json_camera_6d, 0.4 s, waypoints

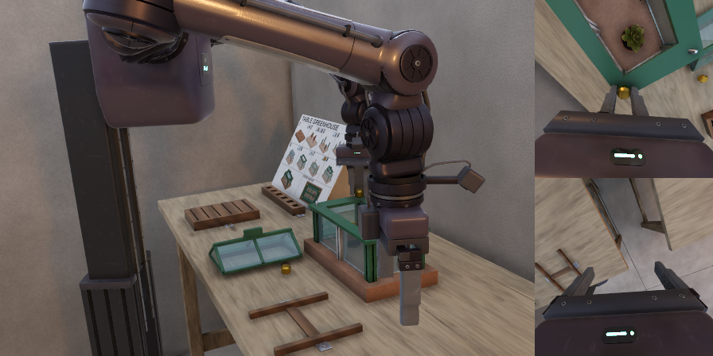R 165 143 639, 7 96 27, 0 27 -96, 110. L 243 32 1320, 7 96 26, -96 -1 29, 24. Base. Camera 1391, -7 -96 -27
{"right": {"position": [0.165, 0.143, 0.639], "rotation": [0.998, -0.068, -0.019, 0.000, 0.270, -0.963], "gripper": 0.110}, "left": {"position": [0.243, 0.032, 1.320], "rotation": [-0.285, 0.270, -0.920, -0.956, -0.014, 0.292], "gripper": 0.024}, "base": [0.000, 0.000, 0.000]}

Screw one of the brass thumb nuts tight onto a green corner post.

{"right": {"position": [0.165, 0.143, 0.639], "rotation": [0.998, -0.068, -0.019, 0.000, 0.269, -0.963], "gripper": 0.110}, "left": {"position": [0.243, 0.032, 1.320], "rotation": [-0.290, 0.270, -0.918, -0.955, -0.017, 0.297], "gripper": 0.040}, "base": [0.000, 0.000, 0.000]}
